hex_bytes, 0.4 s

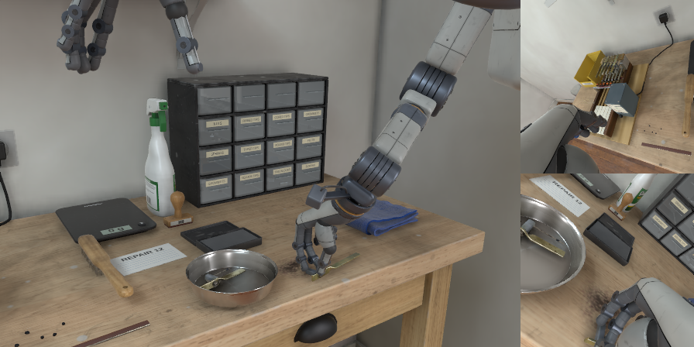R 99 394 765, 0 100 -1, -60 0 80, 4, tips 13 34 123, 23 62 125, 5 44 120, -10 40 62, -21 40 56. L -126 30 517, 0 100 0, 98 0 -21, 96, tips 15 12 123, 21 -106 124, 4 -106 125, -13 -107 122, -28 -104 102. Camera 414, 0 28 96, 100 -1 0

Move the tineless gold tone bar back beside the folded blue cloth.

8077FE7CD800800800FFF7FA8127F48008008007FA7E97FB80280C7CB7F78007E1800800800800800800000800800800800800800800800800800800800800800800
